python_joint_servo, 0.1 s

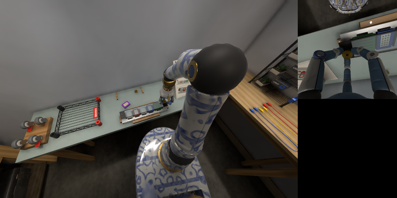R joints 9 10 4 128 -1 42 -60, 395 -32 76, 0 0 -100, 56 83 0, 22, tips 0 -19 145, 16 10 146, -16 9 146. Torso joints 519. Base. Camera 12 140 673, 57 -9 -81, -15 -99 0
arm.servo_j([0.159, 0.172, 0.071, 2.242, -0.025, 0.725, -1.051])
arm.gripper.move(0.022)
arm.move_thumb(0.000, -0.019, 0.145)
arm.move_index(0.016, 0.010, 0.146)
arm.move_middle(-0.016, 0.009, 0.146)
torso.move(0.519)
base.move(0.000, 0.000, 0.000)

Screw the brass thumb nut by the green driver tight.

arm.servo_j([0.099, 0.171, 0.008, 2.240, -0.010, 0.730, -0.568])
arm.gripper.move(0.007)
arm.move_thumb(0.000, -0.010, 0.141)
arm.move_index(0.002, 0.002, 0.139)
arm.move_middle(-0.003, 0.001, 0.138)
